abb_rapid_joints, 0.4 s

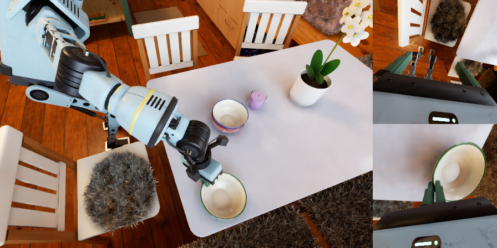R joints -30 106 25 45 117 -54 -66, 419 -825 795, 14 -24 -96, 48 -83 28, 5. L joints 149 1 -86 84 -64 97 -95, 426 -71 1056, 0 0 -100, 0 -100 0, 110. Torso joints 332. Camera 304 -981 1391, 18 53 -83, 95 -32 0
T_ROB_R: MoveAbsJ [-30.4,105.8,24.7,45.3,117.3,-54.4,-66.2], vmax, fine, tool0;
T_ROB_R: g_MoveTo 5.3;
T_ROB_L: MoveAbsJ [148.6,1.2,-86.1,83.9,-64.0,96.7,-94.7], vmax, fine, tool0;
T_ROB_L: g_MoveTo 110.0;
Set_torso [331.9];

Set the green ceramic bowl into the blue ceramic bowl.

T_ROB_R: MoveAbsJ [-26.4,105.2,23.6,46.6,114.7,-56.3,-65.2], vmax, fine, tool0;
T_ROB_R: g_MoveTo 0.2;
T_ROB_L: MoveAbsJ [148.6,1.3,-86.0,84.1,-64.0,96.7,-94.6], vmax, fine, tool0;
